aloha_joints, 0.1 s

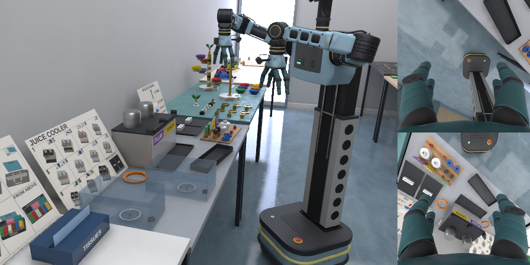R joints 117 45 -100 97 -70 97 142, 470 -187 434, 0 0 -100, 0 100 0, 112, tips 19 -66 131, 19 66 131, -19 66 131, -19 -66 131. L joints 105 54 -91 110 -78 98 -33, 436 207 389, 0 0 -100, 0 -100 0, 112, tips 19 66 131, 19 -66 131, -19 -66 131, -19 66 131. Torso joints 748. Base. Camera 1240 1373 677, -36 -87 -33, -93 38 2
[1.833, 0.951, -1.582, 1.925, -1.356, 1.707, -0.583, 1.00, 0.019, 0.066, 0.131, 0.019, -0.066, 0.131, -0.019, -0.066, 0.131, -0.019, 0.066, 0.131, 2.040, 0.780, -1.738, 1.700, -1.221, 1.693, 2.486, 1.00, 0.019, -0.066, 0.131, 0.019, 0.066, 0.131, -0.019, 0.066, 0.131, -0.019, -0.066, 0.131, 0.748, 0.000, 0.000, 0.000]

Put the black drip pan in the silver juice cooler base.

[1.833, 0.952, -1.581, 1.925, -1.356, 1.707, -0.583, 1.00, 0.019, 0.066, 0.131, 0.019, -0.066, 0.131, -0.019, -0.066, 0.131, -0.019, 0.066, 0.131, 2.041, 0.779, -1.738, 1.700, -1.220, 1.694, 2.486, 1.00, 0.019, -0.066, 0.131, 0.019, 0.066, 0.131, -0.019, 0.066, 0.131, -0.019, -0.066, 0.131, 0.748, 0.047, -0.002, 0.023]
